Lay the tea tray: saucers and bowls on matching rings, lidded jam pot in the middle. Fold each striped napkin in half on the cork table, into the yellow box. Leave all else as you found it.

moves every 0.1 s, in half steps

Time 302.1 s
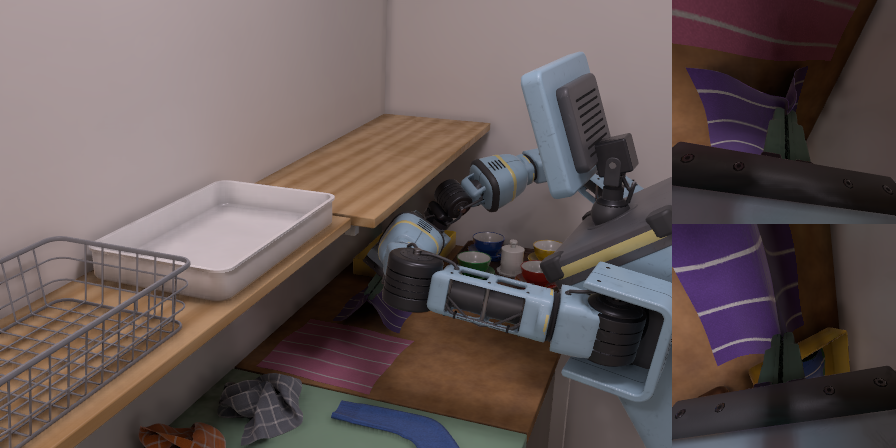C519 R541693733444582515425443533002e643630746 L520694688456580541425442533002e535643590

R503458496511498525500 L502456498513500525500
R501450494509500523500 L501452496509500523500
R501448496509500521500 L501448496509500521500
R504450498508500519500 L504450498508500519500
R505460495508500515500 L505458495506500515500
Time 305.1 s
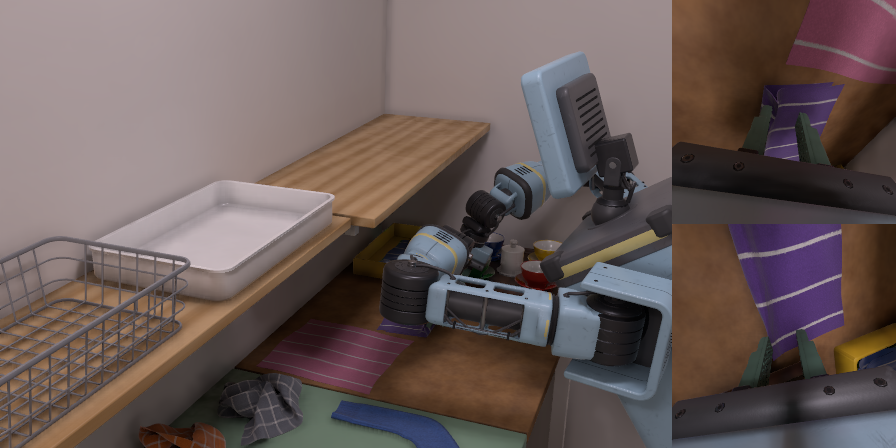C519 R569703720466594506413466537037e655633750 L549705675477592533414466537037e533648586

R502500500497502494500 L502500500499500494500
R506498499496502486500 L506498497496500486500
R508498497495500478500 L507498495493500479500
R509496495493500473500 L509498495493502473500
R511498495492500471500 L511498495492502469500
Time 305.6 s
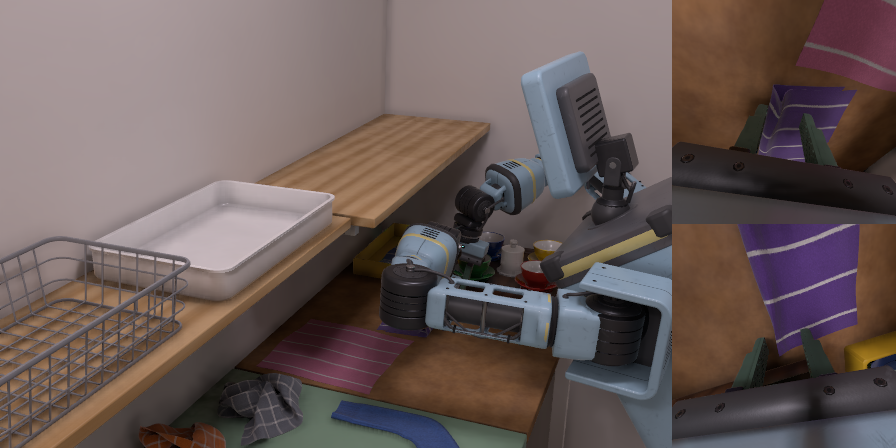C519 R571703719483599501409484539040e650632749 L551704674494596528410483539040e533649585

R511498495492500471500 L513496494492502471500
R510498497495502476500 L512496497495500476500e500506500
R506498497496502484500 L506498499496500482500e500502500
R504498498497500492500 L504500500
R502500500 L502500500
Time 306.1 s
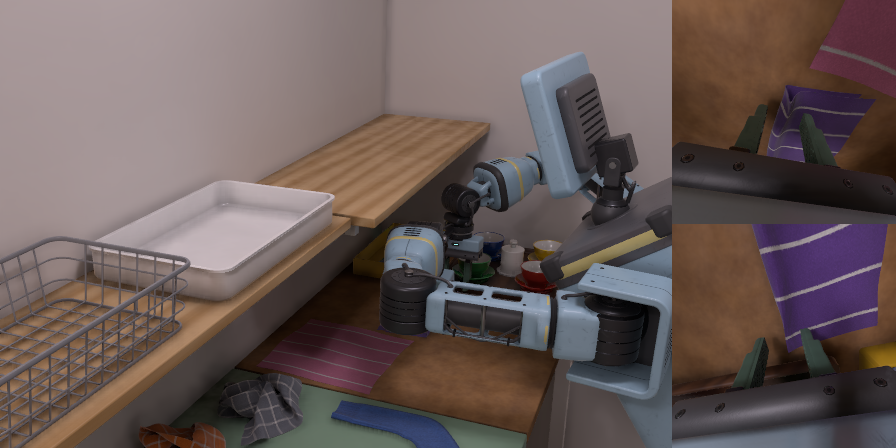C519 R573702718499600497408500540040e644631746 L553704673510597524408500540040e533651585

hold
hold
R500504500 L500502500500502500500
R500508500500498500500 L500506502498502500500
R500518500500496500500e494498497 L500516504496506500500
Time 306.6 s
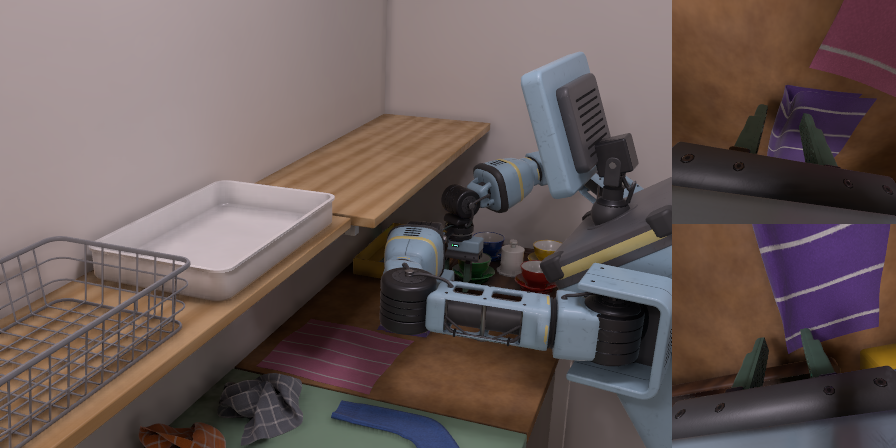C519 R573704718499600497408500539040e644632746 L553704673510597523409500541040e533651585

R498526502502494500500e494504499 L502522504496508502500
R498526502e494512501 L502524502496506502500
R500522500500498500500e496508500 L500522502
R502516500e498504500 L500516500
R500512500e498504500 L500510500
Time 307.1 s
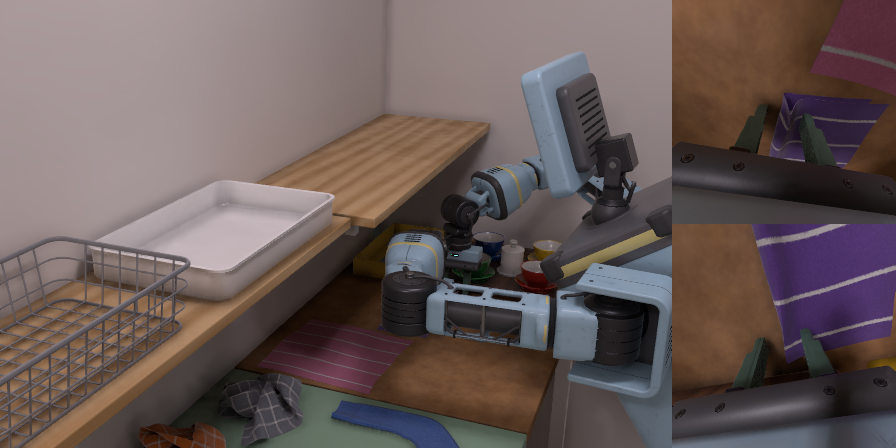C519 R573710719499600497407500536040e643633746 L553710674510597520411500545040e534654587

Re498504500 L500508500
R500504500
hold
hold
R500504500500500500496 L500502500500500500496
R498504500 L500504500
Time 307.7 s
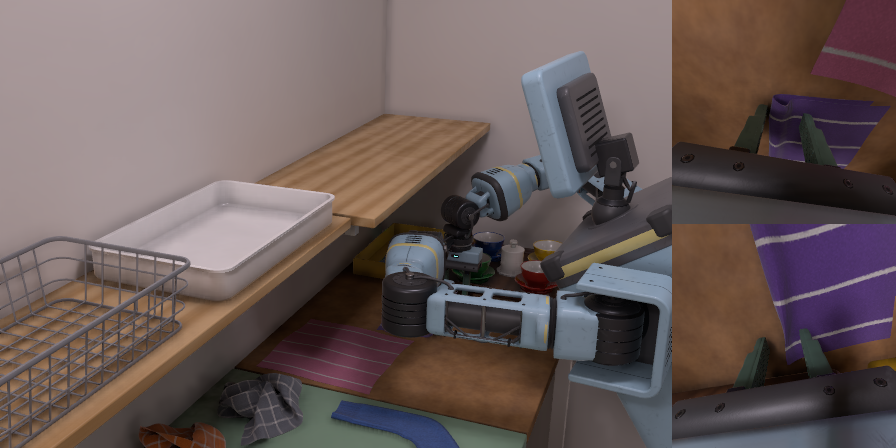C519 R573710719498600498407499536036e643633746 L553710674509597520410499545038e534654587

R498504500498500498495 L500504500500500498493
hold
R498504502500500498496 L500504500500500500495
R496504502
R496504502500500500495 L500504500498500500496
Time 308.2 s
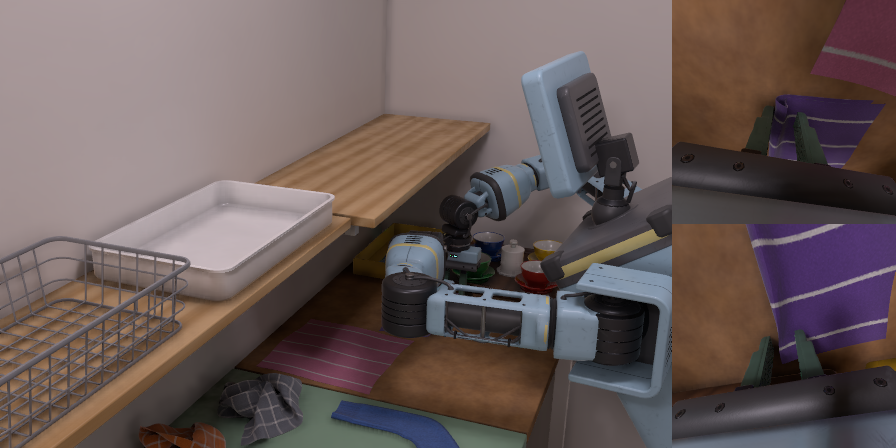C519 R572710719499600497407500536027e642634746 L553710674510597521410499545026e534654587

hold
R498504502498500500496 L500504500500500498495
R496504502
R496504502500500498495 L500504500500500500495
R496506502
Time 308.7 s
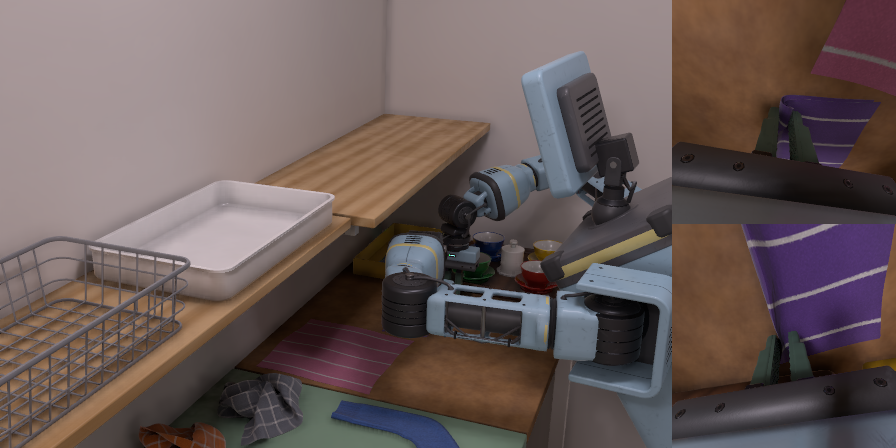C519 R571710719499600497407500536013e641634746 L553710674510597521411499545014e534654587

R496506502500500500497 L500504498498500500496
hold
R496504502500500500497 L498504500500500500496
hold
R496506502500500500497
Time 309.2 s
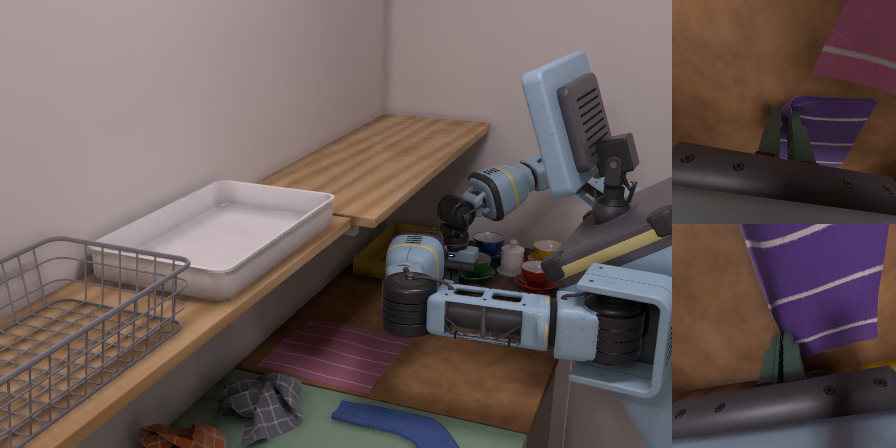C519 R571710720499600497407500536002e641634746 L553710674510597521411499545009e534654587

hold
L498506500498500498497
R496506502500502500504
L498504500500498500497
R496506502500500500500
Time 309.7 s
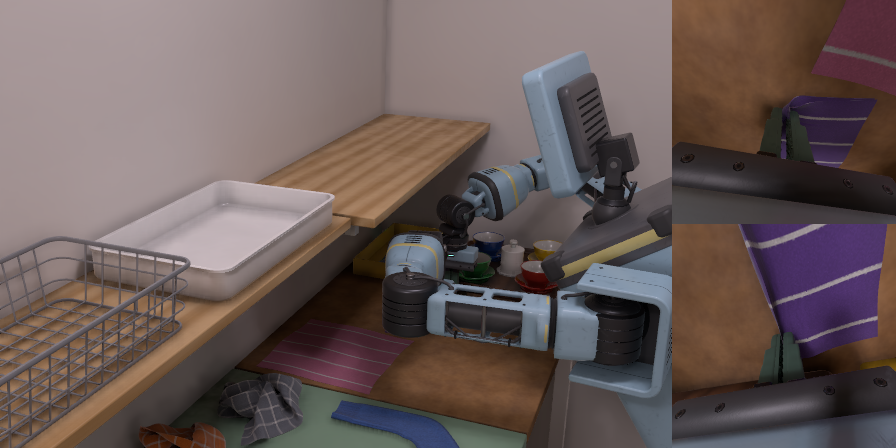C519 R571710720499600497407500537002e641634746 L553710674510597520410500545008e534654588

hold
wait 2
R498502502
R498498502 L498498500
R496486502 L498486500
R496472500500500504500 L496472500502500504497
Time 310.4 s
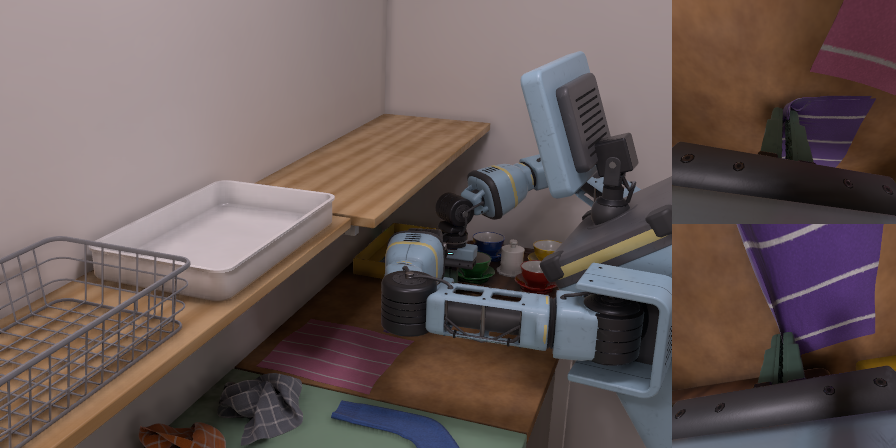C519 R570708720498600497407499537002e641634746 L553708674510597521410499544006e534654587

R494464501505502511500 L490464501509500511504
R490462501508502519500 L486464504516500516504
R486462502511502525500 L481466506519500520500
R482464502513502527500 L479466507521502524500
R482466502513502527500 L476466505523500523500
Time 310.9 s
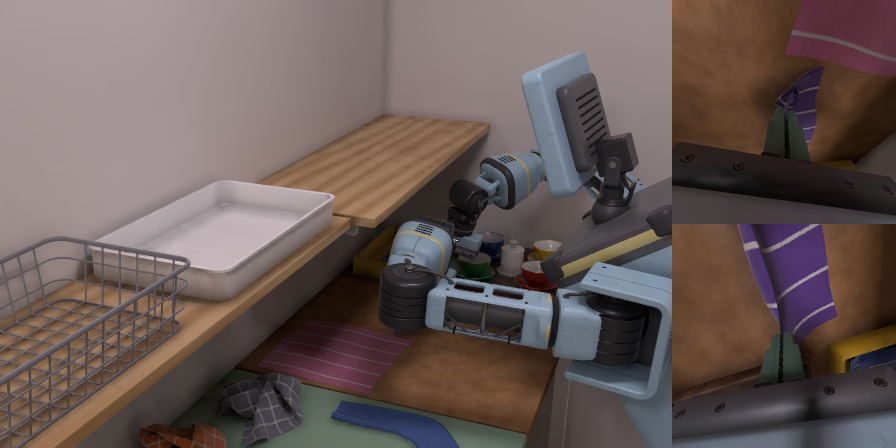C519 R567698721478597507410477537002e647629747 L549699675493593537413477543002e532648582

R484466502514502529500 L476468505523500523500
R484466502512502529500 L477468507523500525500
R484466504512502529500e521504507 L477466507521500526500
R480466502514502529500e515506506 L477466507521500524500
R476468503513502527500 L474466505521502524500
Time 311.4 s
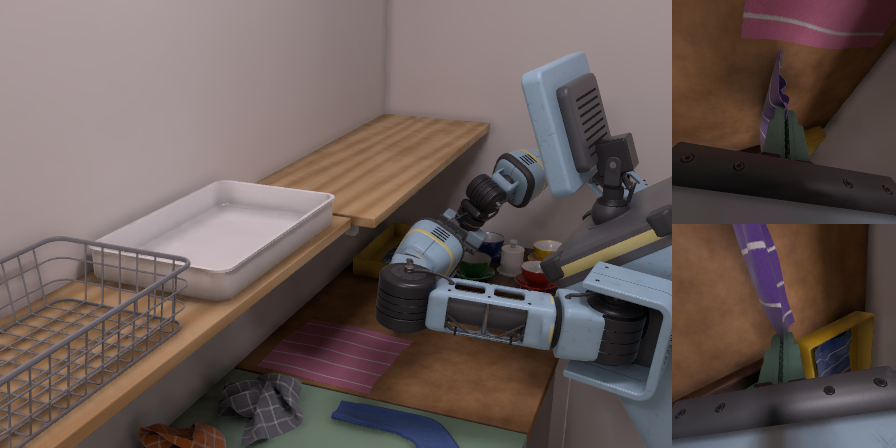C519 R562689721456588519419452535002e653628748 L543690677476581554420452536002e531645575

R466466502513504527500 L466466502519504526500
R456466502514504529500 L458466499517508526500
R448466501514504529500 L451466498515508526500
R443466499514504529500 L449466498516508528500e497496464
R442466501514504529500 L449466498516510528500
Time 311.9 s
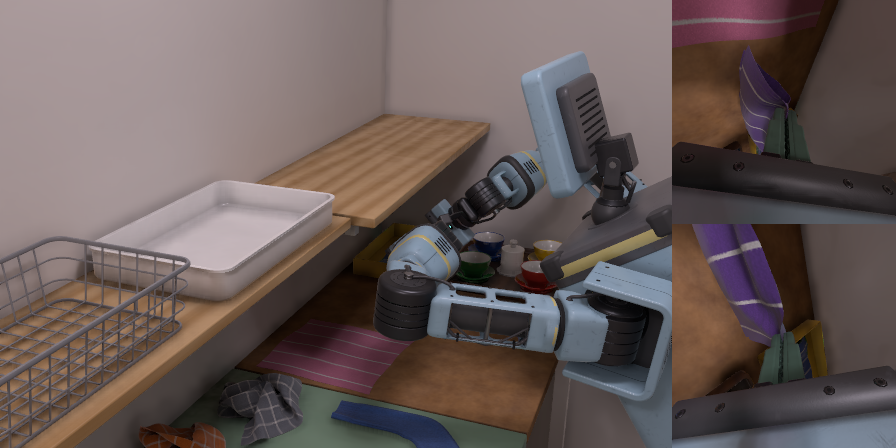C519 R548678722434568532439427529002e648627747 L530680677461561569440426531002e530645567

R444466501514504529500 L451466496516510528500
R443466499514504529500 L449466496514510529500
R444466501514504529500e466504486 L449466498513508527500
R448470501511502527500e470500486 L453468498513508525500
R456474500511502523500e472504487 L459470497513508523500
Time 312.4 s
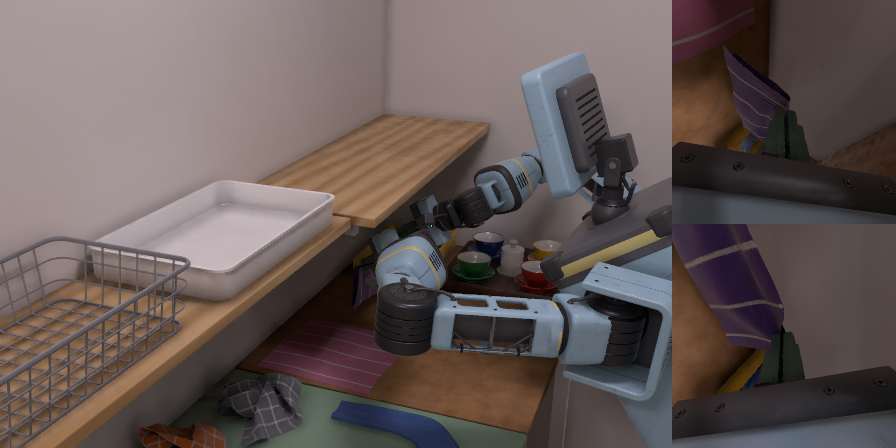C519 R535670722421547541459412521002e639628743 L518671677455542579461412525002e530647558

R472482500508502515500 L474480499510506515500
R486492502503502508500 L488492500505502507500
R496498502 L496498500
hold
hold
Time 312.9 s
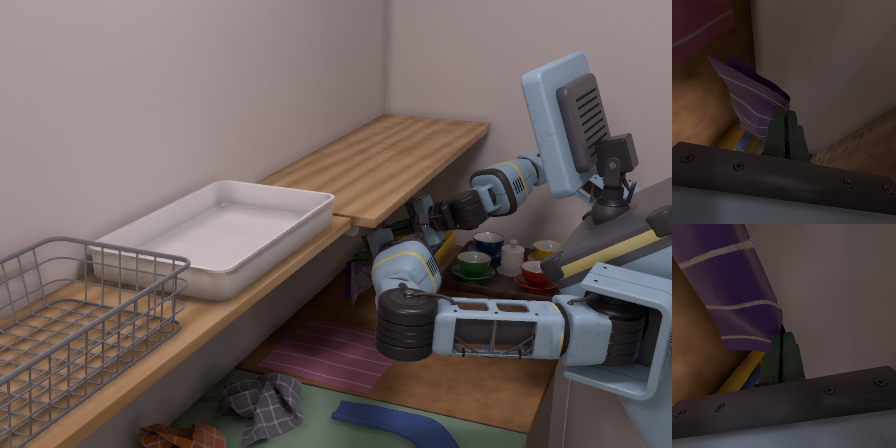C519 R531668722419539543465408519002e636629742 L515669677454535582468408522002e530648555

hold
R500500500
hold
hold
hold
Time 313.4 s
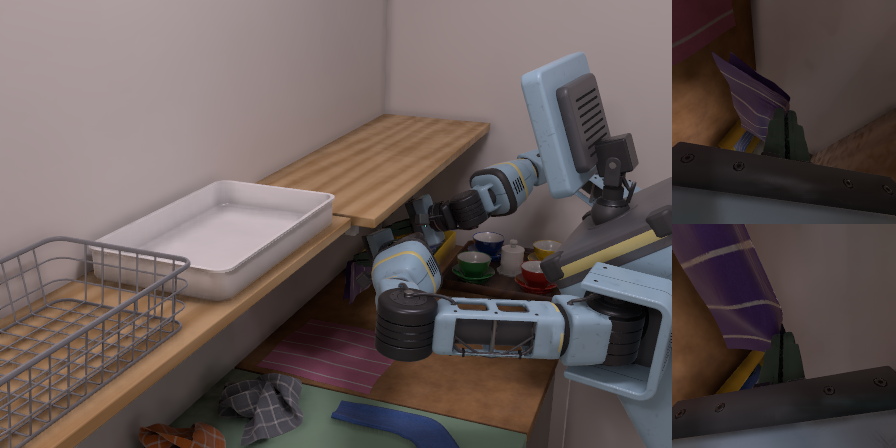C519 R531668722419539543465408519002e636629742 L515669676454535582468408522002e530648556

hold
hold
hold
hold
hold
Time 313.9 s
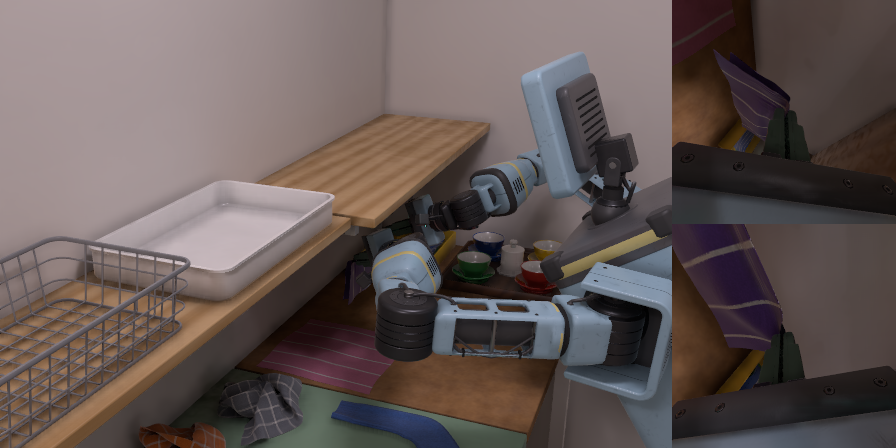C519 R531668722419539543465408519002e636629742 L515669677454535582468408522002e530648556

hold
hold
hold
hold
hold
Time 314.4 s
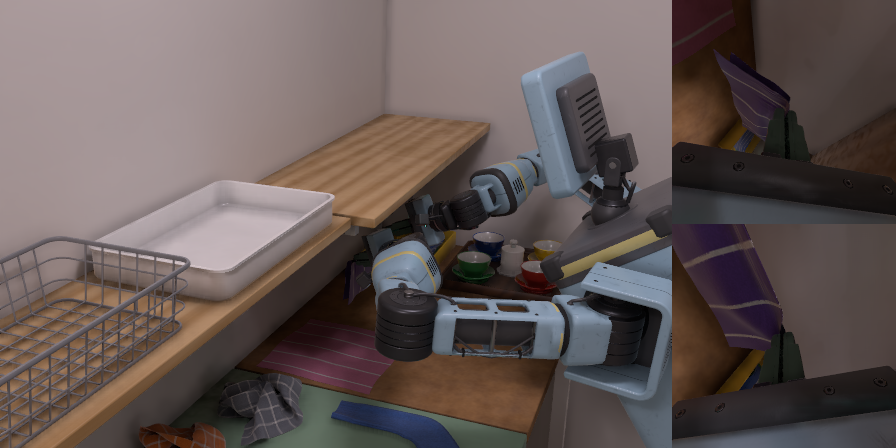C519 R531668722419539543465408519002e636629742 L515669677454535582468408522002e530648556

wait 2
B500499499
B500495490
B499487474
B498479459
B497475452
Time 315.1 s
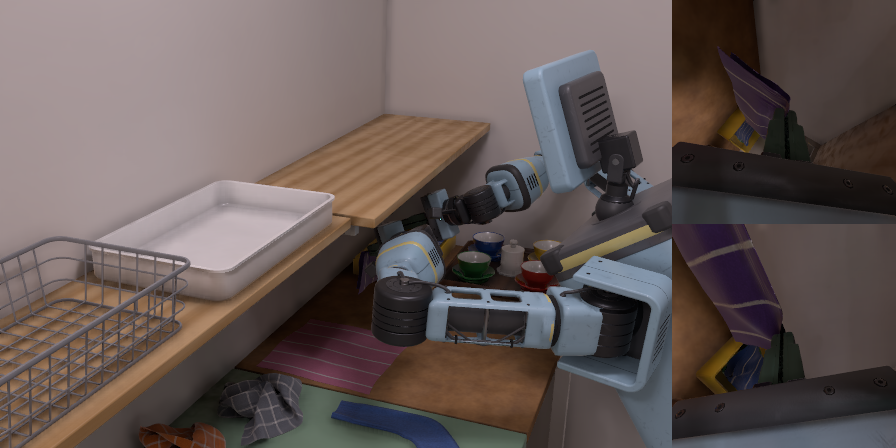C519 R545668739423539550467408522002e648629747 L525669695462535586470408525002e529648569

B497475453
B498480462
R498500496502500500500 B499489478
hold
hold
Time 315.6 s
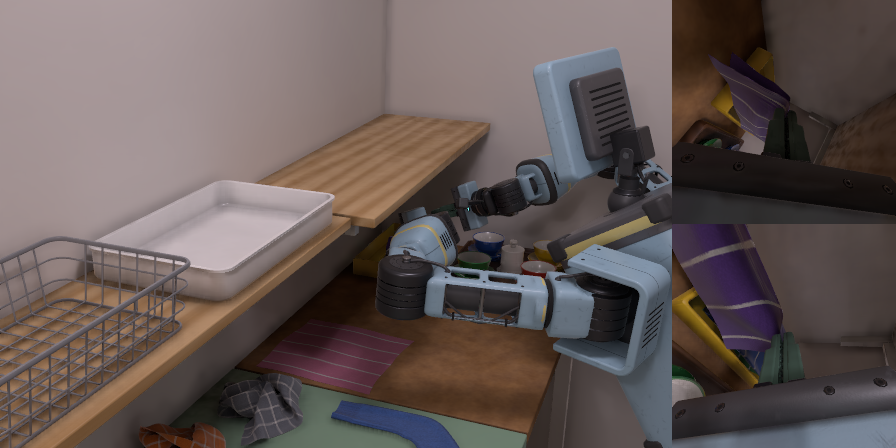C519 R563668755428539557469408524002e670629755 L539669713470535589472408527002e531648592

R498498496
hold
hold
hold
hold
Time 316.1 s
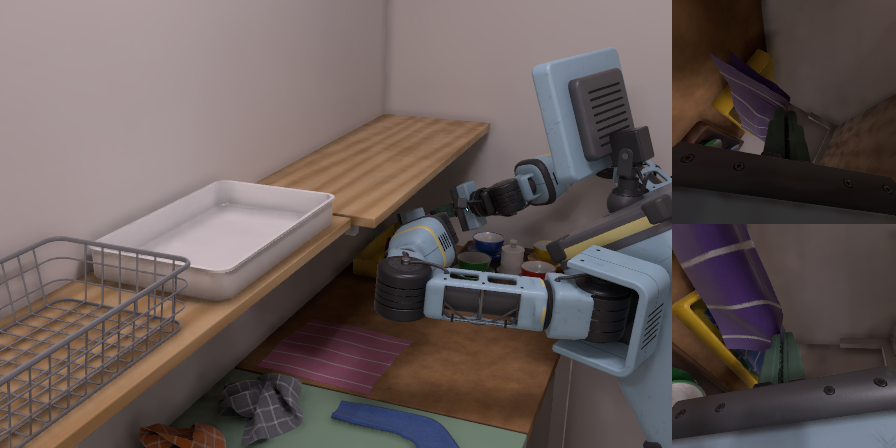C519 R562668755428539557469408524002e669629755 L538669713470535589472408527002e531648591

hold
hold
hold
hold
R498500502 L498500502
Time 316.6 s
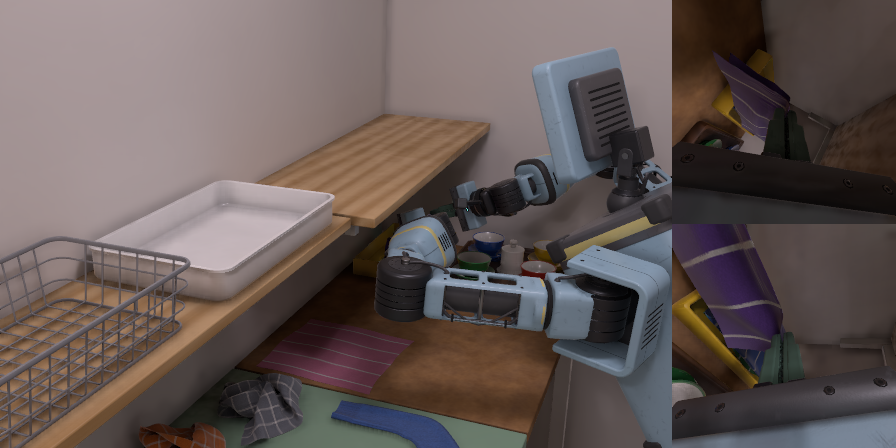C519 R562668755428539557469408524002e669629755 L538669713470535589472408527002e531648591

R495500507 L497500506500498500500
R484500520500498502500 L490500517500496502500
R474498535500496502500 L484498530500494502500
R467498544500494502500 L479498539500492502500
R464498547502494502500 L477498541500490502500
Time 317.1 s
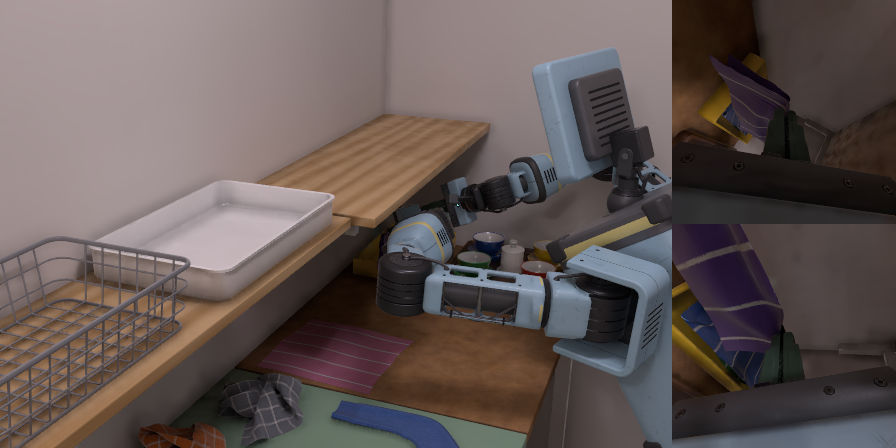C519 R556667763426538555469408523002e669631755 L534668720465535587472407526002e532649597

R462498549502494504500e490504497 L477498541500490502500
R464496551500494504500e490504497 L477498541500490504500
R466496551500494502500 L477498543502492504500
R472498552502494502500 L482498547502494502500
R485500554 L490500552500496502500
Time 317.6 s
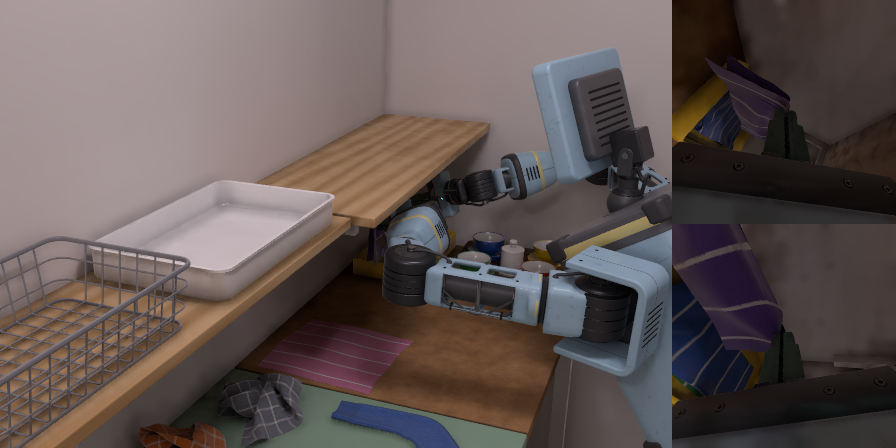C519 R547667777422536552470407520002e665633754 L528668733458533584472407523002e535650610

R497500559500500502500 L501500556e524492560
R506500562500502502500 L507500560500498502500
R508500562 L510500561
R508502563500502502500 L510504561
R508500563 L508502562
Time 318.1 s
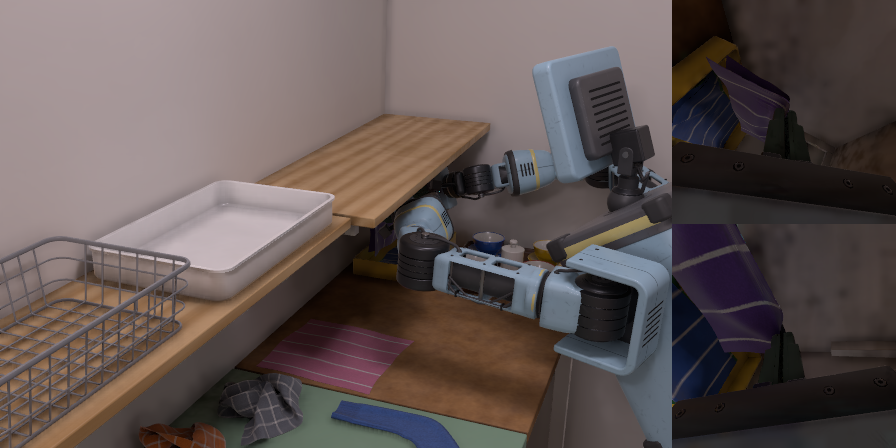C519 R549667794423535553471406520002e666636755 L530668749456533584473406523002e543649626

R508500562502502502500e498498498 L507502560
R507500560e494496497 L507500560
R505498556500502500500e494504497 L507500556500500502500
R506500550500504500500e494506497 L508500547
R504502532e494502497 L506502530
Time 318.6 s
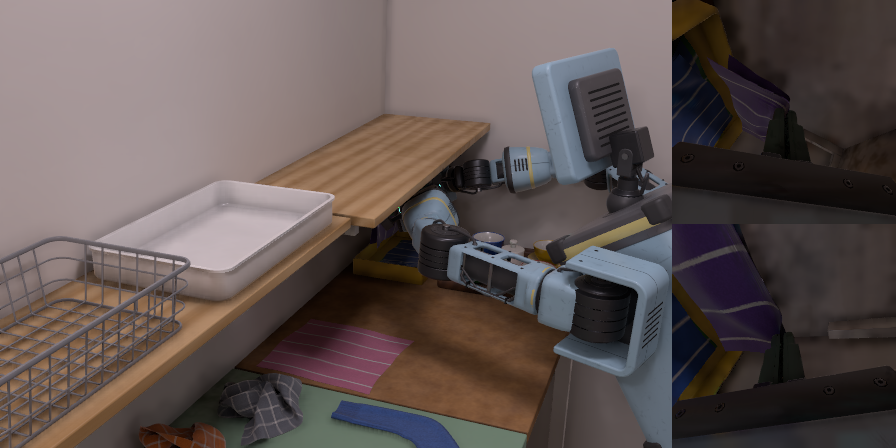C519 R551667808423535554472406520002e665636755 L532668764456532584474406523002e555650641

R502498514 L502498514
hold
R500500500 L500502500
hold
hold
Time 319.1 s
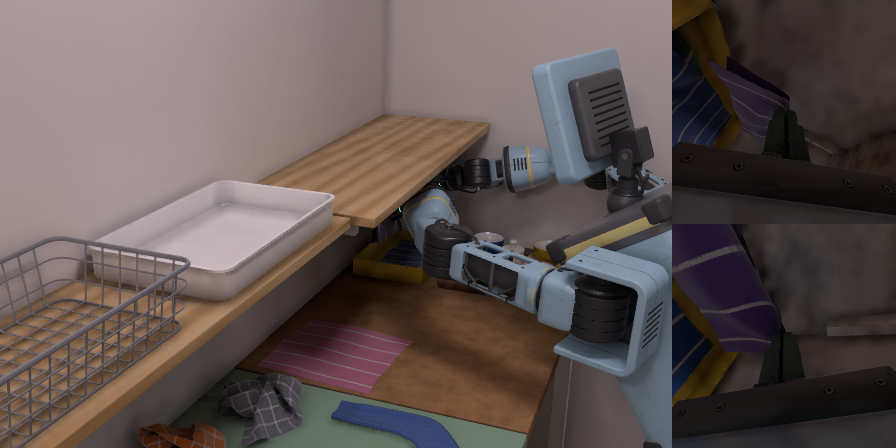C519 R551667810424534555472406520002e664636755 L532668765456532584474406522002e556650642

hold
hold
hold
R498502500 L500502500
R496508502498500496500 L498506500498500496500
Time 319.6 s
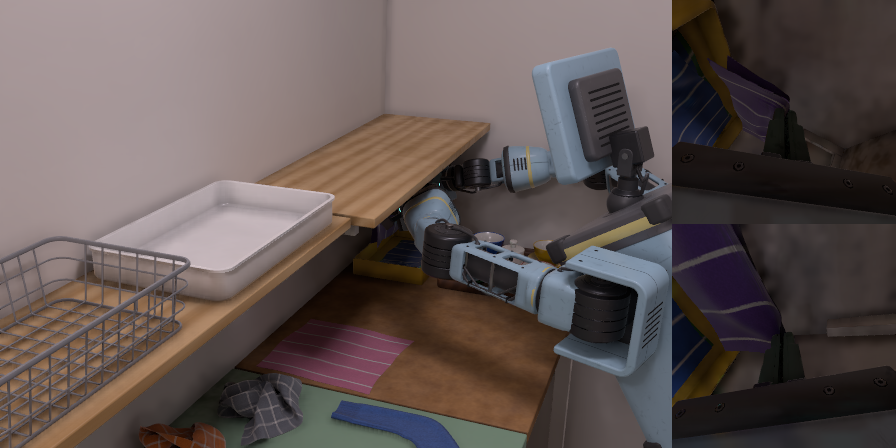C519 R551668810424535555472406520002e664636755 L532669765456532584474406523002e556650642

R493518505493500491500e481498490 L492518503491502491500
R489526505490500485500e468500486 L489528505488502487500
R485536508490500483500 L487536506486500486500
R483536508490500485500 L485538506486500484500
R493538505488502483500 L494540503486500484500
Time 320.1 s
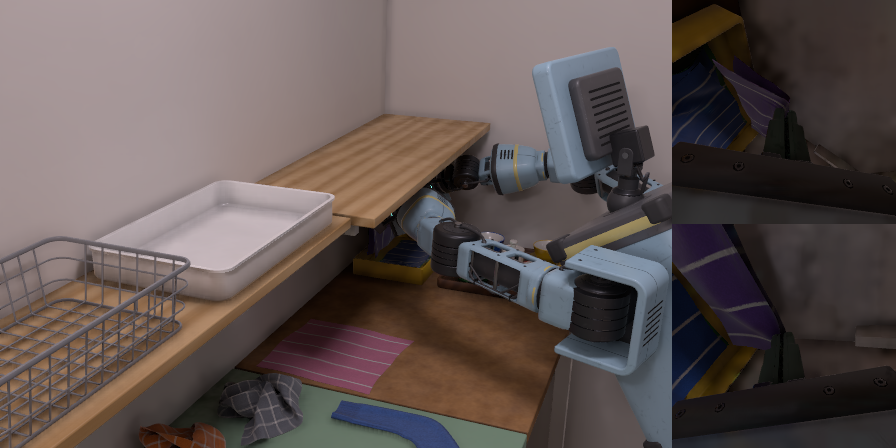C519 R547676812429550550459413529002e655638751 L528677767462547579462413533002e561651647

R504536500488500483500 L506538497486500484500
R517534492488498483500 L519534492486500484500
R525532489488498483500 L525532489486498484500
R529530488488500481500 L531532488486498484500
R531532488490500481500 L531532488486498484500
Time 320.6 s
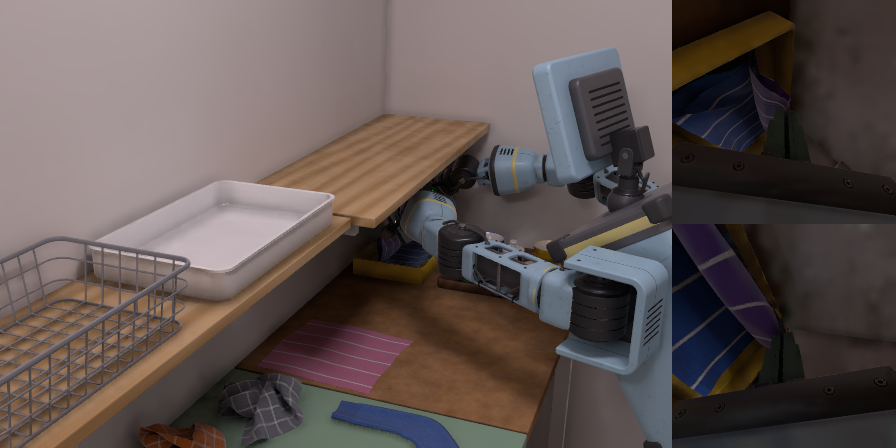C519 R553685809439566543446425538002e654641751 L534686764469562572450425543002e565653649

R529530488490498483500 L531530488486498486500
R531530488488498483500 L531528488486498484500
R531530488488498481500 L532528486486496482500
R532528486487496479500 L532526486486496482500
R532524486485496478500 L534526486485496480500
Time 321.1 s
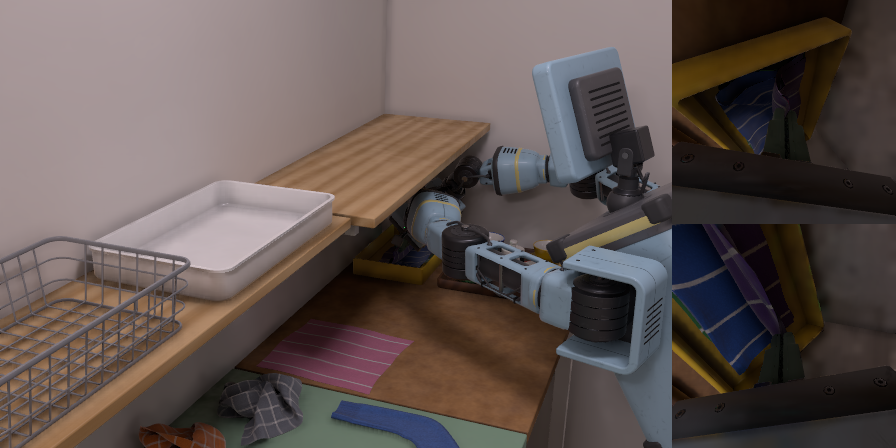C519 R561693806451580533433441544002e656641752 L543694761478576562437441550002e567654651

R532522486485496478500 L534524486483494478500
R531522486487496479500 L531522486483494480500
R527520491490498481500 L519512492491496489500
R517512494493498489500 L506504497
hold
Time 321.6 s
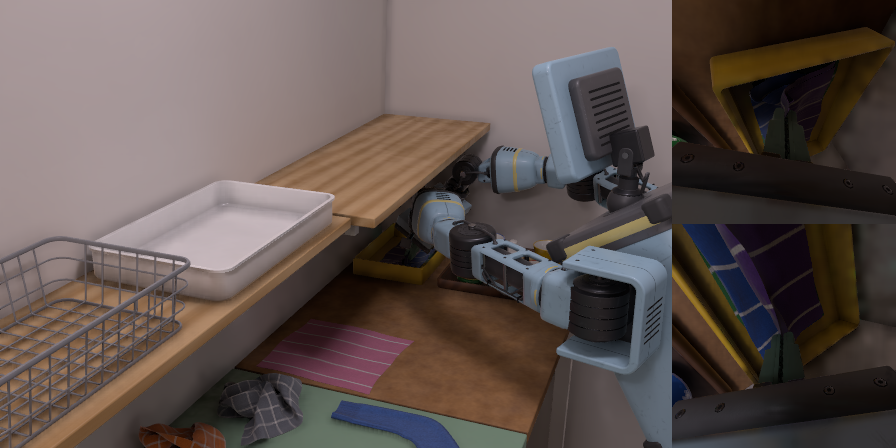C519 R568698803462590523424456547002e654643751 L548698759485583554429453553002e572654654

R502500500500500498500 L500500500
hold
hold
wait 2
L502502498500500498500
R502502500 L504504498502502498500
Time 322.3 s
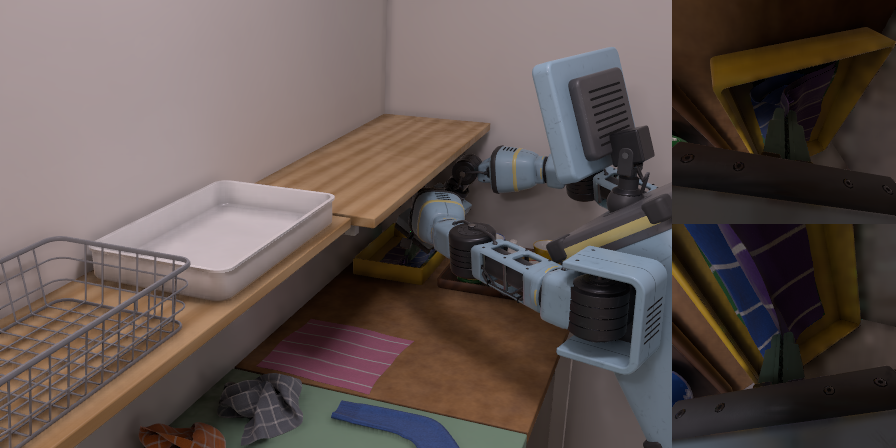C519 R568697803463590523423456547002e654643751 L548698759485583554429453553002e571654653

R506506497498500498500 L508506497504502498500
R509508495498500496500 L511508495505502495500
R508506497 L509508495
R506502499500500500513 L505506495502502498513
hold
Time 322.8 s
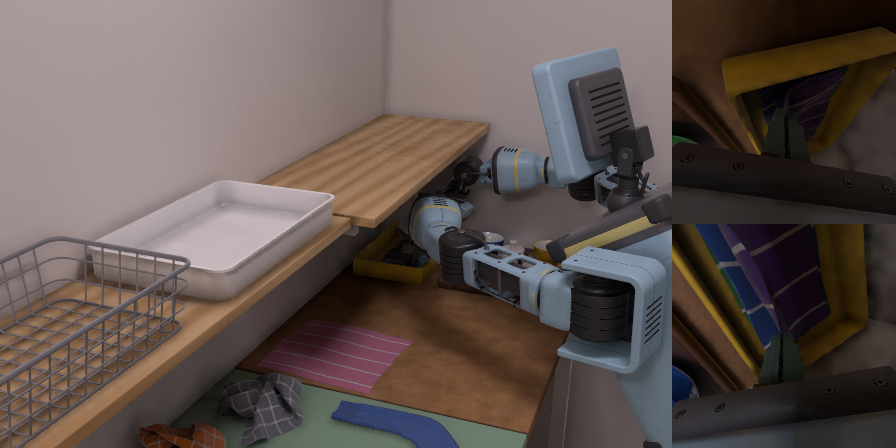C519 R569699802464591522423458548002e656643752 L550700758488582557429453552002e566656650

hold
hold
R500500498500500498511 L500500500500500500511
hold
hold
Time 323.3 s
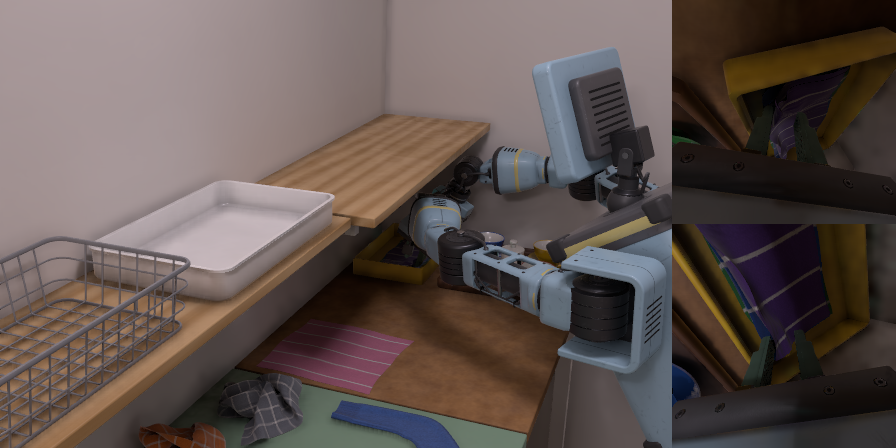C519 R570699802465591522423458548026e655642752 L550700757489581557429453553026e565656650

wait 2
R500496500 L500496498
R504488498 L501490494
R507480495500500502500 L500482488
R508478497503500506500 L500478488502500504500
R504478498505500511500 L500478488505498509500
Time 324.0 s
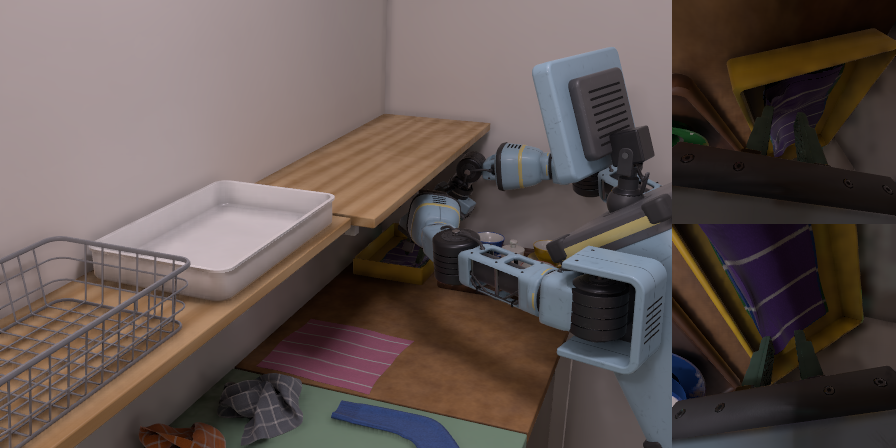C519 R571695801463590523423456547026e659640753 L550697755488581557429452552026e562655647

R498480496510500519500 L501480492506496513500
R495482495515500524500e550478516 L499480492506496517500
R494484487515498524500e548476510 L499482488506494517500e482478482
R493484479511496523500 L496484480508494517500
R493486463508496519500 L492484465508494515500
